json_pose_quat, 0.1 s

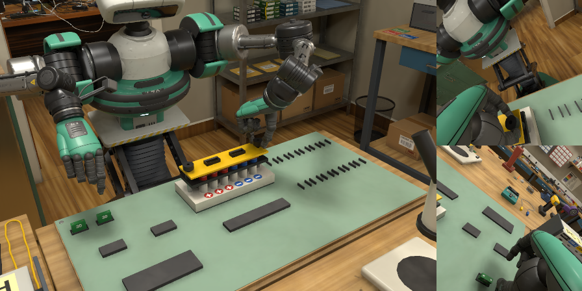R 448 -256 990, 8 0 -100, 100 1 8, 19, tips 15 23 125, 15 71 125, 6 44 74, -10 40 66, -22 39 59. L 474 125 989, -1 0 -100, 96 28 -1, 9, tips 16 -30 124, 15 -63 125, 7 -45 62, -11 -43 56, -22 -42 51. Base. Camera 1207 -392 1475, -76 43 -49, 50 87 -3
{"right": {"position": [0.448, -0.256, 0.990], "rotation": [0.029, 0.703, 0.710, 0.030], "gripper": 0.019, "thumb": [0.015, 0.023, 0.125], "index": [0.015, 0.071, 0.125], "middle": [0.006, 0.044, 0.074], "ring": [-0.010, 0.040, 0.066], "little": [-0.022, 0.039, 0.059]}, "left": {"position": [0.474, 0.125, 0.989], "rotation": [0.005, -0.598, -0.801, 0.004], "gripper": 0.009, "thumb": [0.016, -0.030, 0.124], "index": [0.015, -0.063, 0.125], "middle": [0.007, -0.045, 0.062], "ring": [-0.011, -0.043, 0.056], "little": [-0.022, -0.042, 0.051]}, "base": [0.000, 0.000, 0.000]}

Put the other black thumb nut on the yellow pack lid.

{"right": {"position": [0.449, -0.256, 0.990]}, "left": {"position": [0.474, 0.126, 0.990], "rotation": [0.001, -0.595, -0.804, 0.002], "gripper": 0.000, "thumb": [0.017, -0.030, 0.124], "index": [0.015, -0.062, 0.125], "little": [-0.021, -0.042, 0.051]}}
